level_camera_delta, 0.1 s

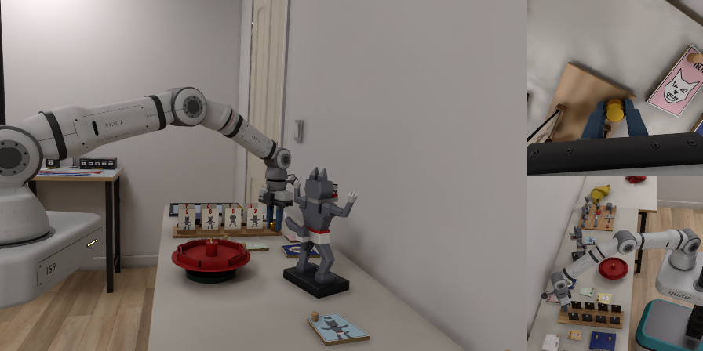R 49 323 1191, 0 100 0, 73 0 -69, 27. Camera 351, 1 13 99, 100 -5 0

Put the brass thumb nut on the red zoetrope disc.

R500489500500500500486
